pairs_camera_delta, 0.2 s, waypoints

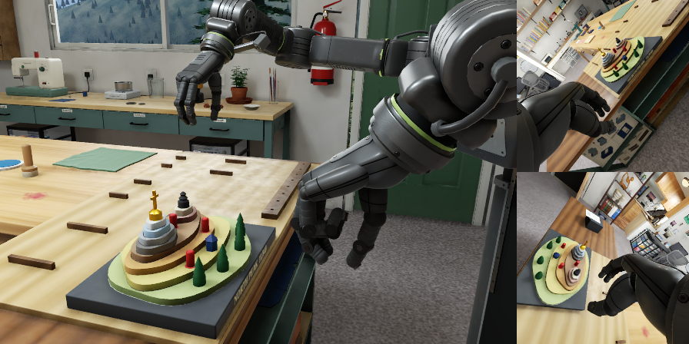R -101 -100 764, -1 96 29, -64 22 -74, 44, tips 12 11 105, 20 68 105, 5 68 105, -8 34 55, -18 33 50. L 73 73 385, -1 96 30, 86 16 -49, 15, tips 13 -25 105, 20 -54 105, 6 -53 106, -8 -34 56, -18 -33 50. Base. Camera 366, 1 -96 -30

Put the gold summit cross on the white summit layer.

done
